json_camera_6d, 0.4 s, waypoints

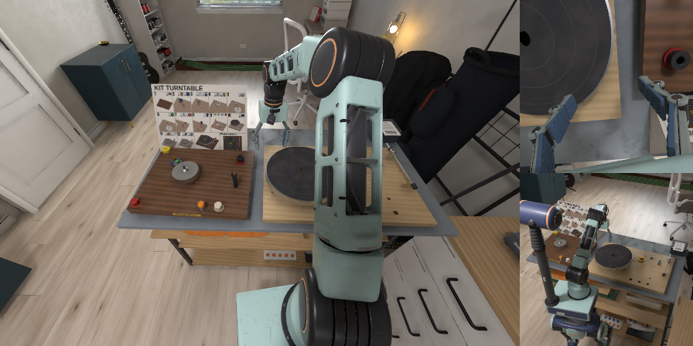R 46 -119 807, 0 67 74, -99 10 -10, 101. Base. Camera 641, 0 -67 -74
{"arm": {"position": [0.046, -0.119, 0.807], "rotation": [0.139, 0.732, -0.667, -0.990, 0.100, -0.097], "gripper": 0.101}, "base": [0.000, 0.000, 0.000]}

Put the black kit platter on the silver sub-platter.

{"arm": {"position": [0.168, -0.154, 0.860], "rotation": [-0.014, 0.741, -0.672, -1.000, -0.009, 0.010], "gripper": 0.101}, "base": [0.000, 0.000, 0.000]}
